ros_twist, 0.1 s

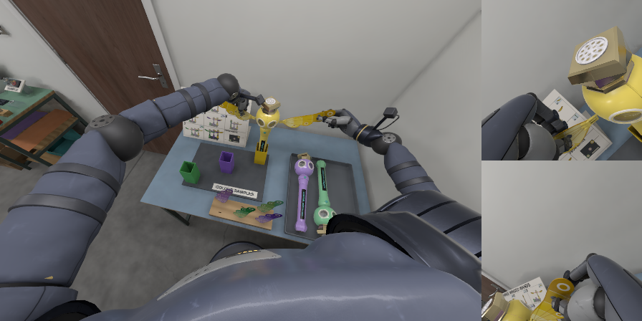R 494 -449 380, 54 81 -21, 82 -56 -5, 0, tips 16 41 124, 23 50 125, 8 52 124, -10 43 56, -22 41 51. L 643 -179 344, 10 0 -99, -78 62 -8, 0, tips 15 -41 124, 21 -51 125, 4 -50 123, -14 -47 121, -28 -50 109. Base. Head -16 57. Camera 118 -20 810, 52 -15 -84, -28 -96 0

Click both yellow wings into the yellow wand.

right_twist: {linear: {x: 0.003, y: 0.008, z: -0.006}, angular: {x: -0.01, y: -0.04, z: 0.04}}
right_gripper: {position: 0.000}
right_thumb: {thumb_x: 0.000, thumb_y: 0.000, thumb_z: 0.000}
right_index: {index_x: 0.000, index_y: 0.000, index_z: 0.000}
right_middle: {middle_x: 0.000, middle_y: 0.000, middle_z: 0.000}
right_ring: {ring_x: 0.000, ring_y: 0.000, ring_z: 0.000}
right_little: {little_x: 0.000, little_y: 0.000, little_z: 0.000}
left_twist: {linear: {x: -0.005, y: -0.006, z: -0.002}, angular: {x: 0.00, y: 0.00, z: 0.04}}
left_gripper: {position: 0.000}
left_thumb: {thumb_x: 0.000, thumb_y: 0.000, thumb_z: 0.000}
left_index: {index_x: 0.000, index_y: 0.000, index_z: 0.000}
left_middle: {middle_x: 0.000, middle_y: 0.000, middle_z: 0.000}
left_ring: {ring_x: 0.000, ring_y: 0.000, ring_z: 0.000}
left_little: {little_x: 0.000, little_y: 0.000, little_z: 0.000}
cmd_vel: {linear: {x: 0.000, y: 0.000}, angular: {z: 0.00}}
head: {pan: 0.00, tilt: 0.00}
